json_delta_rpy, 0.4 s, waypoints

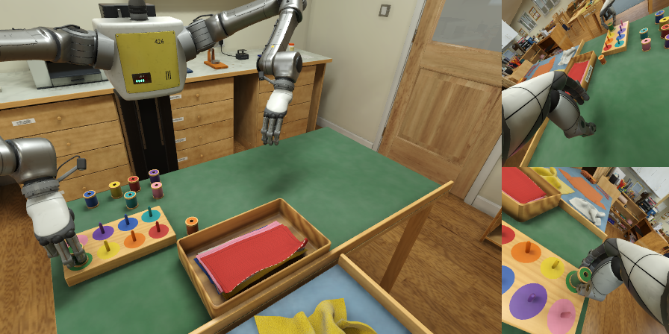R 713 -388 827, 0 0 -100, 100 0 0, 25, tips 15 29 134, 27 71 136, 7 69 135, -11 47 60. L 628 216 937, 0 0 -100, -64 77 0, 50, tips 13 -18 134, 25 -84 135, 7 -83 135, -11 -84 131. Base. Camera 1289 -303 1360, -69 47 -55, 54 84 4

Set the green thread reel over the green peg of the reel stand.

{"right": {"position": {"x": 0.0, "y": 0.0, "z": -0.3}, "grip": 0.25, "thumb": {"thumb_x": 0.0, "thumb_y": -0.9, "thumb_z": 0.0}, "index": {"index_x": 0.0, "index_y": 1.3, "index_z": 0.1}, "middle": {"middle_x": 0.0, "middle_y": 1.1, "middle_z": 0.0}, "ring": {"ring_x": 0.0, "ring_y": 0.1, "ring_z": 0.0}}, "left": {"position": {"x": 0.0, "y": 0.1, "z": 0.0}, "rotation": {"roll": -0.1, "pitch": 0.0, "yaw": 0.0}, "thumb": {"thumb_x": -0.1, "thumb_y": -0.1, "thumb_z": 0.0}, "index": {"index_x": 0.1, "index_y": -0.1, "index_z": -0.1}, "middle": {"middle_x": -0.1, "middle_y": -0.6, "middle_z": 0.0}, "ring": {"ring_x": 0.0, "ring_y": -0.6, "ring_z": 0.5}}, "base": {"forward": -0.1, "left": -0.1, "turn_left": 0.0}}
